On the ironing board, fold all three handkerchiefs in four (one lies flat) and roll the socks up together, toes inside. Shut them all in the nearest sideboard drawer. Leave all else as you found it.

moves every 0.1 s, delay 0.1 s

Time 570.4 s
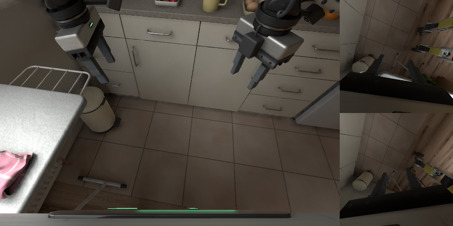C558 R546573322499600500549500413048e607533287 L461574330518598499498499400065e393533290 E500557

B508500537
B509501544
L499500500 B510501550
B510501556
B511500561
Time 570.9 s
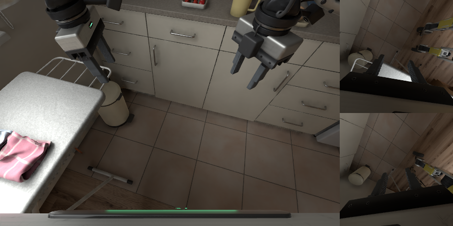C558 R545573322499600500549500413048e607533287 L461574330518598499498499400065e393533290 E500557

B513500566
R499500501 B514501571
R499500501 B514501575
B515501578
L499500499 B515501580
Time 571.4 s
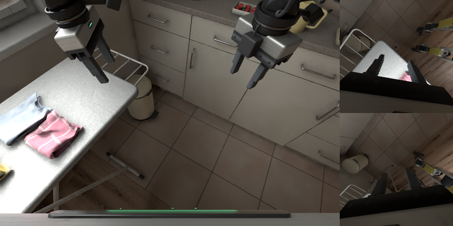C558 R545573322499600500549500413048e607533287 L460574330518598499498499400065e393533289 E500557

B516501582
B516501584
B516502585
B516502585
B516501584
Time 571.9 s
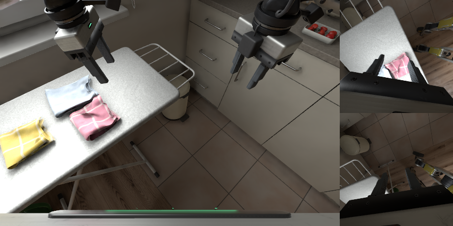C558 R545573322499600500549500413048e607533287 L460574330518598499498499400065e393533289 E500557

B516501582
B516501581
B515501578
B514501575
B514501571
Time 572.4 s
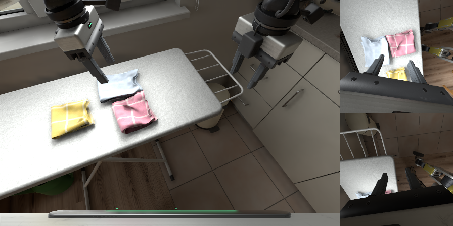C558 R545573322499600500549500413048e607533287 L460574330518598499498499400065e393533289 E500557

B513501568
B512501563
L501500500 B511501557
B510500551
B508500545
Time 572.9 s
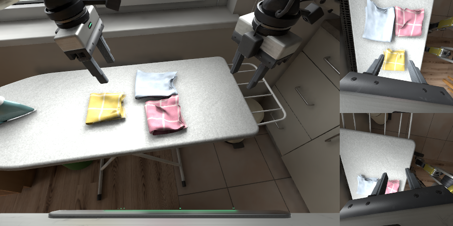C558 R545573322500600500549500413048e607533287 L460574330518598499497499400065e393533290 E500557

B507500538
R501500499 L500500500 B506500532
B505500525
B503500517
L501500500 B502500509
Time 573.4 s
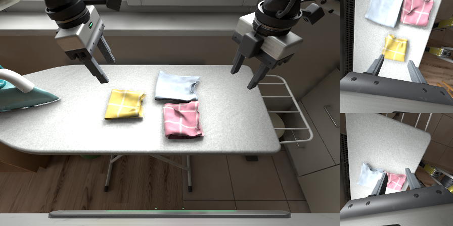C558 R546573322500600500549500413048e607533287 L461574330518598499497499400065e393533290 E500557

hold
hold
hold
hold
hold
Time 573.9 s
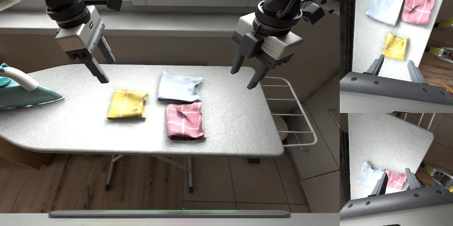C558 R546573322499600500549500413048e607533287 L461574330518598499498499400065e393533290 E500557

R497501500500499500500 L499501500500498500500
R494502499500497500500 L499502500499496500500
R489504497500494500500 L497504500499492501500
R484506496500492500500 L496506501499489502496
R479508496500490500500 L495507501498486502500
R477509496500489500500 L495508500498484502497
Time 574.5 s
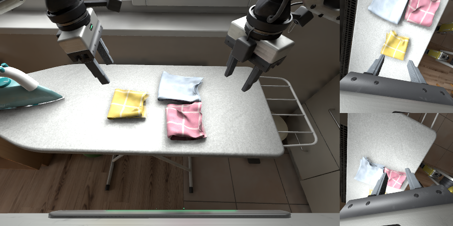C558 R541575321500600500555500417048e605534290 L460575330516599499508498400061e393534289 E500557

R477509495500488500500 L495509500498482502500
R477510495500488500500 L495509500498482502497
R477510495500488500500 L495509501498483502500
R478510496500488500500 L495509501498483502500
R479510496500488500500 L496510501498483502500
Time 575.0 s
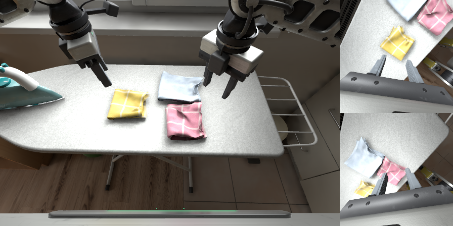C558 R529580318500600500572500431048e596537296 L457580331512599500539495408055e392535289 E500557

R479510496500488500497 L496510500498483502495
R480510496501488500500 L497510500498483502500
R480510496500488500500 L497510500498483501500
R481510496500489500500 L498510501498483501500
R481511496500491500500 L497510501498483501497
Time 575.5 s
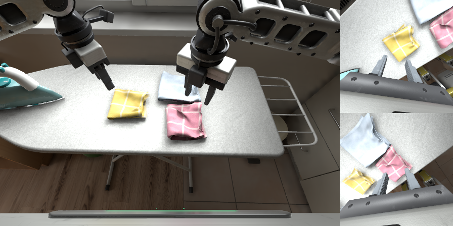C558 R518585316500600500586500449045e587540301 L455585331509600500567494426050e392537288 E500557

R482511496500492499500 L497511500499483501500e499500499
R482511497500491499500 L497511500499483501500
R482511497500491499500 L498510500499483501500
R483511497500491499497 L498511500499483500500
R483511496500491499500 L498512500499483500500
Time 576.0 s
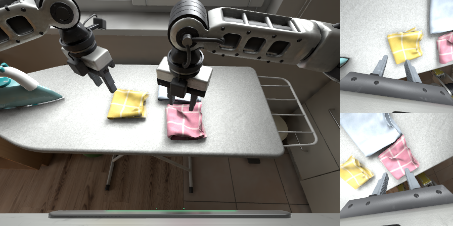C558 R508591315502600500593498464045e578542304 L454591331507600500587494451047e392539288 E500557

R483511497500491499500 L498512501499483501496
R484512497499491499500 L499512501499483501500
R485512497499492499500 L499511500499483501500
R487511497500493499500 L498511500499485501500
R489509498500493500500 L499510500499487500500
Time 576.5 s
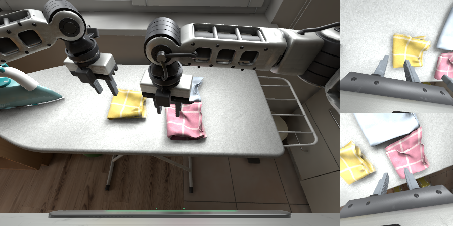C558 R500597313504600499598496479042e568545306 L453597331506600500597494478043e392542287 E500557

R492506499500495500500 L500507500499491500500
R495504499500497500500 L500504500500494500500
L500501500500497500500
L500500500
hold
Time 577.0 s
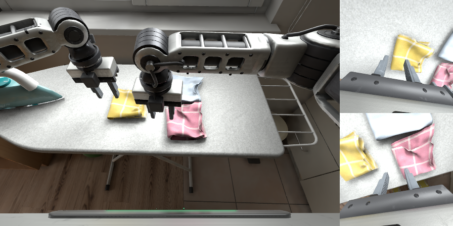C558 R495601312505600499599495488042e564546306 L452601331505600500600495496043e393543287 E500557

hold
R501501500500499500500 L500502500
R502503500500497500497 L500504500500500500497
R504507501500495500500 L500507500
R505510501500494500500 L501509500
R506511500500493500500 L501510500
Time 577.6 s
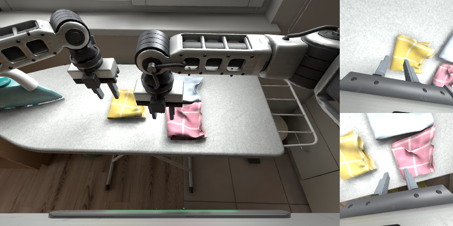C558 R496602312505600500600495492039e565546306 L453602331505600500600495496040e393544287 E500557

R506511500500492500500 L501511499
R506510501500492500500 L501511499
R506509501500493500500 L501510500
R504507500499495500500 L501507501
R503505500499497500500 L501505500
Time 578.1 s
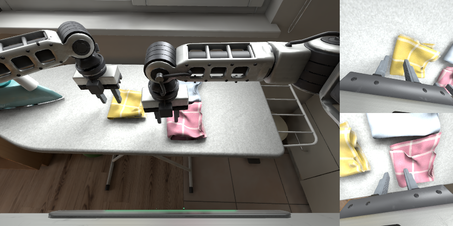C558 R499608313505600500600495505039e568548305 L453608331505600500600495496040e394546287 E500557

hold
hold
hold
R500501500
L499501500
R500502500
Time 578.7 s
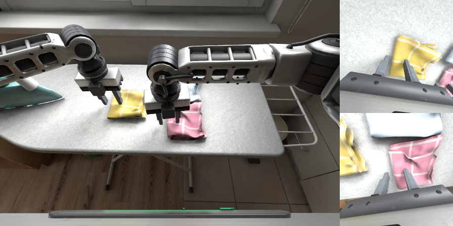C558 R500609313505600500600495508039e569549304 L453609331505600500600495496040e394547287 E500557

R500503500 L500503500
R500504500 L500504501
R500504500 L500504500
R499504500 L500504500
R499504500 L500505500
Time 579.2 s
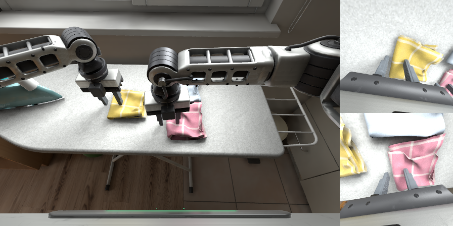C558 R500611313505600500600495508039e569549304 L453611331505600500600495497040e394548287 E500557

R500505500 L500505500
R500505500 L500504500
R500504500 L500504500
R500504500 L500504500
R501504500 L500503500
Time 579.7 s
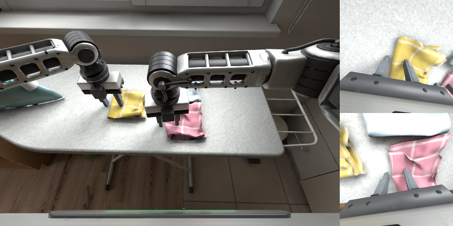C558 R500613313505600500600495508039e568550304 L453613331505600500600495496040e394549287 E500557

R500500500 L500500500
hold
hold
hold
hold
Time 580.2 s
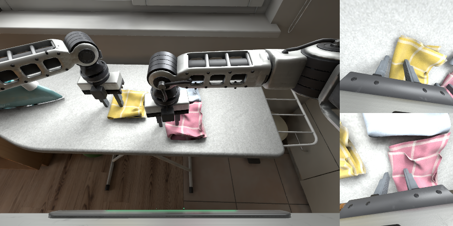C558 R500613313505600500600495508039e568550304 L453613331505600500600495496040e394549287 E500557

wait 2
R501502500 L500501500
R501503500 L500502500
hold
R501504500500500499495 L500502500500501500495
hold
L500502500500500500500
R501503500
R501503500500500500495 L500502500500500500495
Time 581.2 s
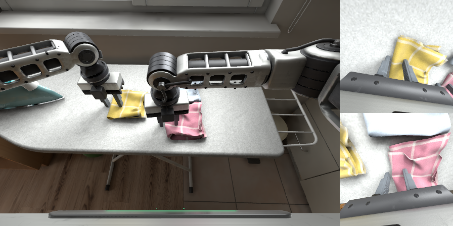C558 R500613313505600500600495508035e568550304 L453613331505600500600495496035e394549287 E500557

R502503500 L501502500
R502503500500500500494 L502502500499500500495
R503504500 L503502500
R502504500499500500495 L502503500500500500495
R503504500 L503503500
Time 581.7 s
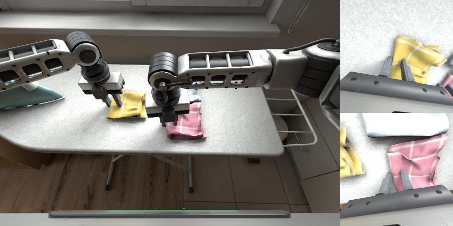C558 R500613313505600501600495508024e569550304 L454613331505600499600495496025e395549287 E500557

R503504500499500500495 L502502500500500500495
L503502500
R503504500500500500494 L502502500500500500495
L503502500
R504503500500500500496 L503502500500500501496
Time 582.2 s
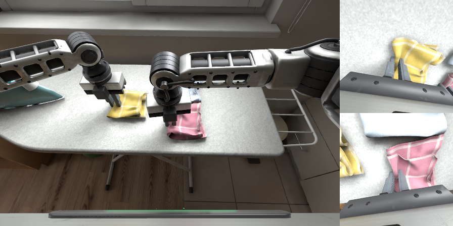C558 R501613313505600500600495508012e570550304 L455613332506600500600495496011e395549287 E500557

R504504500 L503502500
R504504501499500499495 L503502500499500500495
R504504501499500499495 L503502500499500500495
R504504501 L503502500
R505504501 L503502500
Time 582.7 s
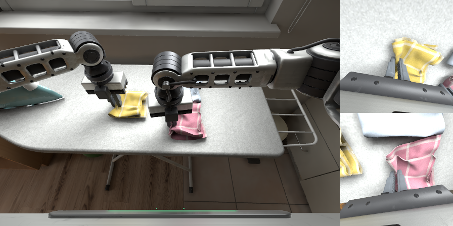C558 R502613313505600500600495509008e570550304 L456613332505600500600495496009e396549288 E500557

R505504501 L503502500
hold
hold
L502502499500500499500
hold
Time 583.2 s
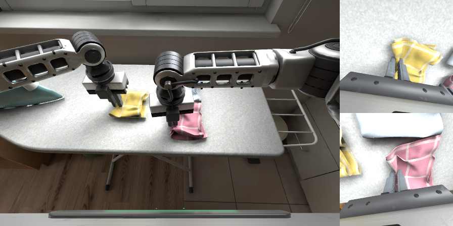C558 R503613313505600500600495509008e571550304 L456613332505600500600495496008e397549289 E500557

hold
L501502500
R503502500 L501500500
R504499500 L502497500
R504493500 L503491500
R504487500 L504485500
R505482500 L505481500
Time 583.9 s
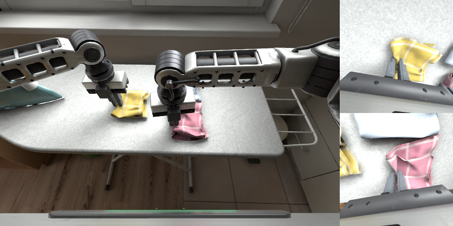C558 R504611313505600500600495508007e572549303 L457611331505600500600495496008e396549288 E500557

R506480499 L506479500
R507479499500501500500 L507479500499500501500
R507480499500501501500 L507479500
R508479500500501501500 L509479500500500501500
R509480499500501501500 L510479500500500502500
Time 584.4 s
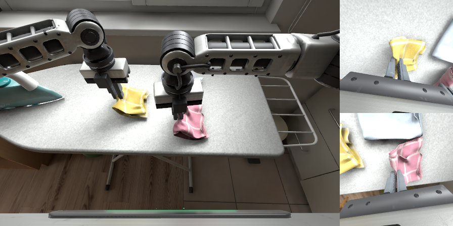C558 R507601312505600500600495508006e576544304 L460600331504600499600496496008e398545291 E500557

R510480499500501502500 L511480500500500502500
R511480498500501502500 L511481501500500502500
R512481498500501502500 L510482501
R512482499500501501500 L510482502500500501500
R513483499500502501500 L510483502500500501500
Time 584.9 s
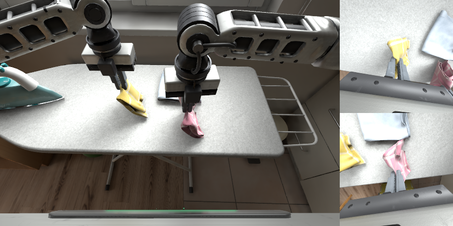C558 R513590311501600500600499506003e583539302 L466590331501600500600499496008e403542296 E500557

R514483499500502500500 L509483502
R515483498500503500500 L508483502e508489507
R515483498500503500500 L508484503
R516484497499503500500 L508485504
R518485498499503500500 L508486504
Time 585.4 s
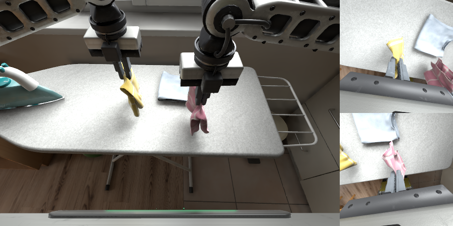C558 R520581311500600501600500501003e591534300 L471581333500600500600500496008e407537300 E500557

R518487498500503500500 L508489505
R519489498500503500500 L510491506
R519492499500503499500 L511495506
R519495500500504500500 L512498506
R520496500500505500500 L513500507500501500500
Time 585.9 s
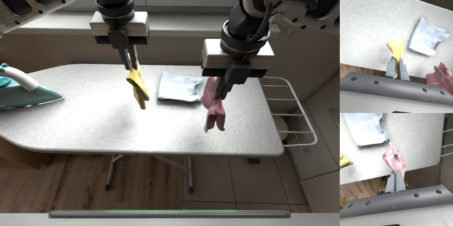C558 R530574309500600500600500496003e599531294 L476575335500600499600500496008e413534303 E500557

R521497499500505500500 L514500508500502500500
R521497499500505500500 L516500510
R522497499499505500500 L517500511501501500500
R523498500499505499500 L519500511501502500500
R523499500500504499500 L519500512
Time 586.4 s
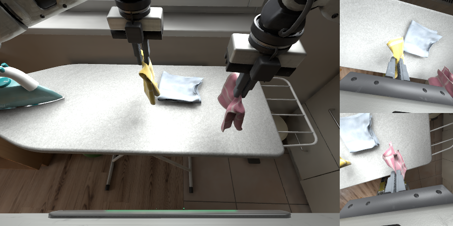C558 R541572309500600500599500486003e609530286 L484575340500600499600500494008e421534306 E500557

R521499499500504500500 L518501511500501500500
R518499499500504500500 L516501510500501500500
R513499500500503500500 L512500508
R508500500 L507499505
L503500502
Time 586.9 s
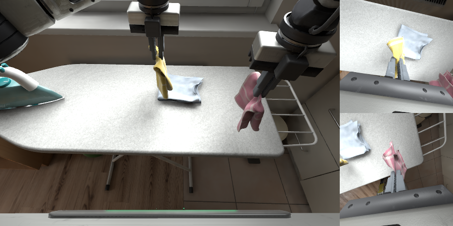C558 R551572309500600500598500479003e615530278 L492575345500600499600500491008e432533309 E500557

hold
hold
hold
hold
hold
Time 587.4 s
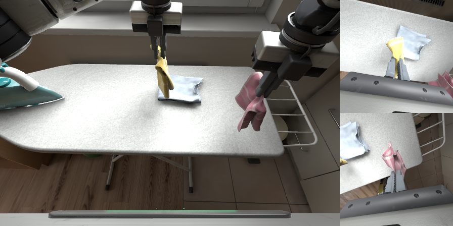C558 R552572309500600500598500479003e616530278 L493575346500600500600500491008e433533309 E500557

hold
hold
hold
hold
hold
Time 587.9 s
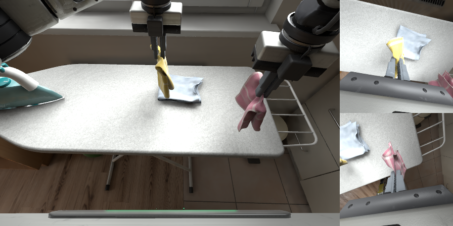C558 R552572309500600500598500479003e616530278 L493575346500600500600500491008e433533309 E500557

hold
hold
hold
L502500500
L505500501500501500500
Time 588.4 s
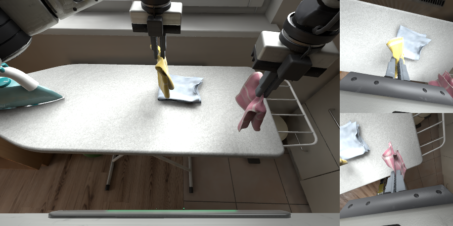C558 R552572309500600500598500479003e616530278 L493575346500600500600500491008e433533309 E500557

L510500501
L515500501
L518501501500501500500
L519501501
L519502501
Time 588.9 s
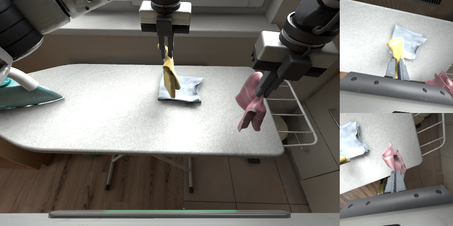C558 R552572309500600500598500479003e616530278 L499575346500600499599500490008e438532310 E500557

L518502501501501500500
L517503501
L516503501500501500500
L515504500500501500500e515497500
L514504500
